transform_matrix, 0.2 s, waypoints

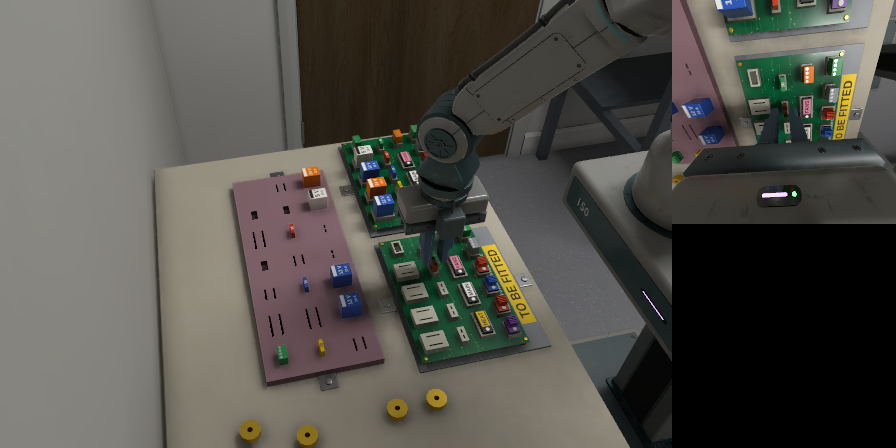R 440 -8 42, 0 1 -100, -100 0 0, 14. Base. Camera 711 566 730, -15 -69 -71, -98 22 0
matrix: 0.000 -1.000 -0.002 0.440 -1.000 0.000 0.007 -0.008 -0.007 0.002 -1.000 0.042; gripper: 0.014
base: 0.000 0.000 0.000

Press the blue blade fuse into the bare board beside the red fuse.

matrix: 0.000 -1.000 -0.001 0.475 -1.000 0.000 0.006 -0.011 -0.006 0.001 -1.000 0.048
